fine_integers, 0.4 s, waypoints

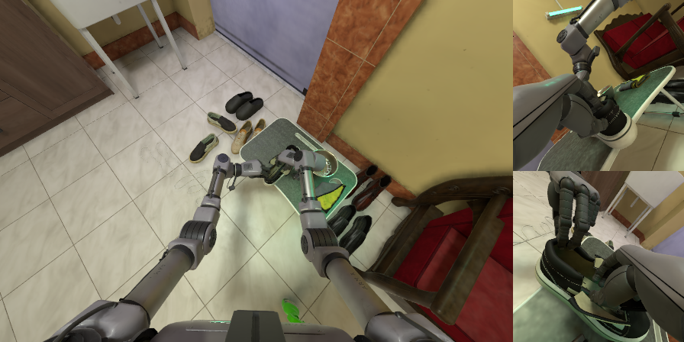R 566 -121 318, 1 8 -100, 62 78 7, 15, tips 15 31 124, 22 63 126, 5 61 125, -12 41 60, -27 39 54. L 508 -35 336, 9 -60 -79, -11 78 -61, 9, tips 15 -33 124, 21 -55 125, 5 -60 125, -12 -41 59, -27 -39 53. Base. Camera 216 1 1143, 36 1 -93, 3 -100 0
56591,-12127,31799,-10249,-29495,-1192,1548,1523,3143,12415,2187,6308,12572,500,6075,12477,-1152,4092,5964,-2735,3858,5398,50789,-3528,33577,-2014,29234,-9964,920,1517,-3289,12394,2109,-5463,12512,500,-5954,12489,-1156,-4122,5875,-2737,-3858,5321,0,0,0

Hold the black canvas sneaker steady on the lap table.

56041,-11594,35003,-10235,-29479,-1193,1649,1516,3115,12433,2148,6246,12572,500,6299,12548,-1151,4038,6286,-2734,3805,5621,50770,-3522,33567,-2040,29229,-9988,0,1612,-3754,12282,2106,-5331,12500,500,-5468,12260,-1143,-4125,5866,-2736,-3861,5313,0,-1,0
